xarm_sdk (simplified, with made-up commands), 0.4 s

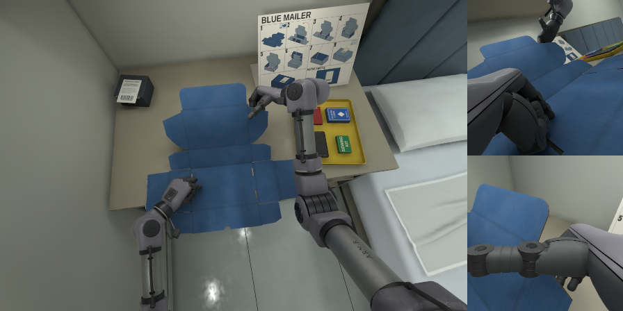R 608 -132 941, -17 53 -83, 95 31 0, 40, tips 107 -16 71, 20 38 112, 5 40 110, -10 39 107, -27 39 98. L 397 95 811, 30 -51 -81, -72 44 -54, 0, tips 21 -44 80, 20 -47 125, 5 -44 74, -11 -40 66, -27 -37 60. Base. Head -9 69. Camera 216 -8 1554, 36 -5 -93, -15 -99 0
right.set_servo_cartesian([608.0, -132.0, 941.2, 179.9, -34.2, 108.2])
right.set_gripper_position(351)
right.move_thumb(106.6, -15.8, 70.6)
right.move_index(19.9, 37.8, 111.5)
right.move_middle(5.0, 39.9, 109.9)
right.move_ring(-10.3, 38.6, 106.5)
right.move_little(-26.7, 39.4, 97.8)
left.set_servo_cartesian([396.5, 94.8, 811.4, -146.3, -13.4, -130.1])
left.set_gripper_position(0)
left.move_thumb(20.7, -44.1, 80.2)
left.move_index(20.4, -47.4, 124.6)
left.move_middle(5.0, -43.7, 74.1)
left.move_ring(-11.3, -40.4, 66.2)
left.move_little(-26.9, -37.1, 59.9)
base.move(0.0, 0.0, 0.0)
head.move(-8.6, 68.8)

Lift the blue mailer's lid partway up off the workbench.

right.set_servo_cartesian([513.2, -126.2, 983.1, 180.1, -37.2, 111.2])
right.set_gripper_position(339)
right.move_thumb(105.7, -18.5, 70.1)
right.move_index(19.7, 36.1, 110.6)
right.move_middle(5.0, 40.2, 109.9)
right.move_ring(-10.2, 38.6, 106.5)
right.move_little(-27.0, 39.7, 97.4)
left.set_servo_cartesian([394.5, 94.9, 803.7, -147.0, -13.3, -129.9])
left.move_thumb(20.7, -44.1, 80.0)
left.move_index(20.5, -42.4, 122.7)
left.move_middle(5.0, -43.2, 74.7)
left.move_ring(-11.1, -40.4, 66.1)
left.move_little(-26.9, -36.9, 60.2)
head.move(-8.5, 68.8)
